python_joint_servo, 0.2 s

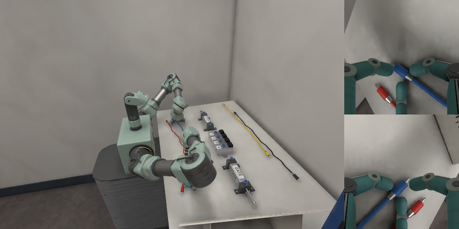R joints 130 44 -111 144 -118 143 12, 273 -325 10, -8 -60 -79, -91 -27 30, 28, tips 0 -22 132, 18 11 133, -20 12 132. L joints 127 37 -108 141 -111 139 21, 275 287 10, -8 61 -79, 91 -28 -31, 28, tips 0 22 132, 19 -11 132, -19 -11 133. Torso joints 91. Base. Camera 166 -866 718, 7 87 -49, 99 -13 -9
right.servo_j([2.267, 0.777, -1.944, 2.506, -2.060, 2.499, 0.212])
right.gripper.move(0.028)
right.move_thumb(0.000, -0.022, 0.132)
right.move_index(0.018, 0.011, 0.133)
right.move_middle(-0.020, 0.012, 0.132)
left.servo_j([2.220, 0.642, -1.886, 2.469, -1.934, 2.420, 0.359])
left.gripper.move(0.028)
left.move_thumb(0.000, 0.022, 0.132)
left.move_index(0.019, -0.011, 0.132)
left.move_middle(-0.019, -0.011, 0.133)
torso.move(0.091)
base.move(0.000, 0.000, 0.000)

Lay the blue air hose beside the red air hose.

right.servo_j([2.268, 0.774, -1.951, 2.501, -2.063, 2.499, 0.206])
right.gripper.move(0.031)
right.move_thumb(0.000, -0.026, 0.134)
right.move_index(0.021, 0.012, 0.133)
right.move_middle(-0.023, 0.012, 0.133)
left.servo_j([2.223, 0.642, -1.893, 2.463, -1.937, 2.421, 0.349])
left.gripper.move(0.029)
left.move_thumb(0.000, 0.024, 0.133)
